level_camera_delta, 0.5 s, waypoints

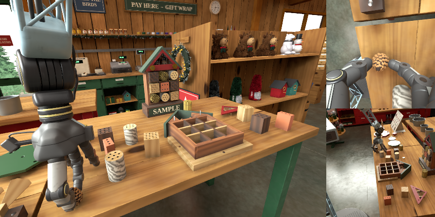R -225 292 268, 4 99 -16, -25 17 96, 31, tips 0 -28 176, 30 119 162, 0 26 178, -30 117 164. Base. Camera 325, -2 33 94, 100 5 0

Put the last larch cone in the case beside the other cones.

R500476500500500500485t500510497i500485510m500485495r500492506
